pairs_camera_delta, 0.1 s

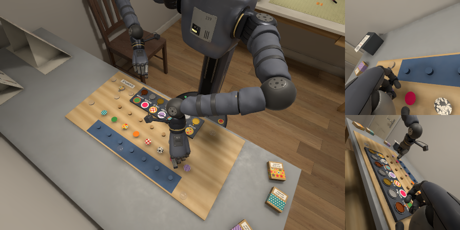R -137 -200 955, 6 79 61, 18 59 -79, 25, tips 16 20 106, 16 74 107, 6 44 74, -10 40 66, -21 39 59. L 9 170 750, 0 54 84, -9 -84 54, 24, tips 16 -20 107, 16 -74 108, 6 -44 74, -10 -40 66, -21 -39 59. Base. Camera 1582, 1 -54 -84

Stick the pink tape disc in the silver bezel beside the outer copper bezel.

R: position x=+0 y=+2 z=+4 rotation rx=+0.0 ry=-0.2 rz=+0.1 grip=+1 thumb thumb_x=+0 thumb_y=+0 thumb_z=+0 index index_x=+0 index_y=+0 index_z=+0 middle middle_x=+0 middle_y=+0 middle_z=+0 ring ring_x=+0 ring_y=+0 ring_z=+0 little little_x=+0 little_y=+0 little_z=+0 | L: position x=-1 y=+5 z=+2 rotation rx=-0.3 ry=-0.2 rz=+0.4 grip=+1 thumb thumb_x=+0 thumb_y=+0 thumb_z=+0 index index_x=+0 index_y=+0 index_z=+0 middle middle_x=+0 middle_y=+0 middle_z=+0 ring ring_x=+0 ring_y=+0 ring_z=+0 little little_x=+0 little_y=+0 little_z=+0 | base forward=+0 left=+0 turn_left=+0.0
